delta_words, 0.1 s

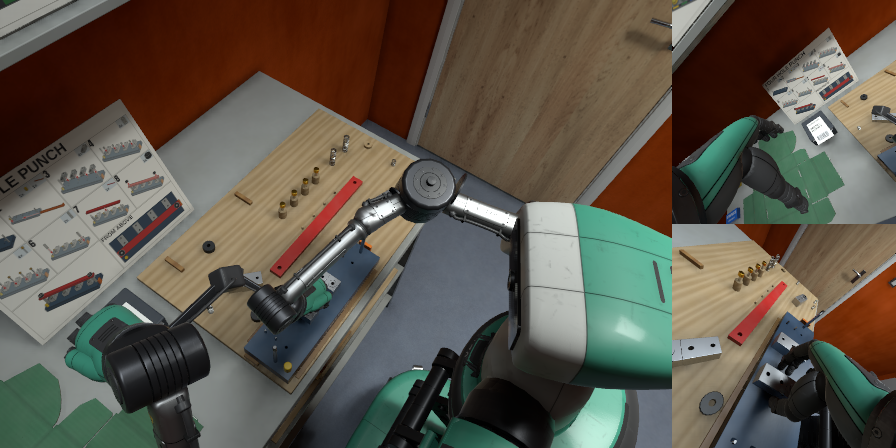R 6 908 407, 0 100 1, 58 0 82, 41, tips 15 19 125, 24 75 126, 6 75 126, -10 40 63, -22 39 57. L -188 593 192, 0 100 0, 83 0 -56, 96, tips 15 12 123, 21 -106 124, 4 -106 125, -13 -107 122, -28 -104 102. Base. Camera 1813, 7 83 56, 100 -8 0

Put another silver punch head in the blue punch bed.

R up 2 open 1t500499500i500500500m500500500r500500501l501500502 L right 0 B500500500
